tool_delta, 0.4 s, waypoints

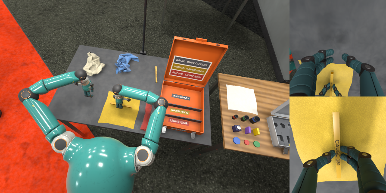R -137 1094 492, 0 100 -1, -19 -1 -98, 10, tips 0 -14 145, 12 13 147, -12 13 147. L -364 1021 553, 1 100 0, 16 0 99, 20, tips 0 19 146, 12 -18 146, -12 -18 147. Base. Camera 1124, 4 89 46, 100 -5 0

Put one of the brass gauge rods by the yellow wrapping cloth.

R500501507501500500490t500517492i500487494m500486494 L500500500500500500499t500501500i500500500m500500500 B500500500
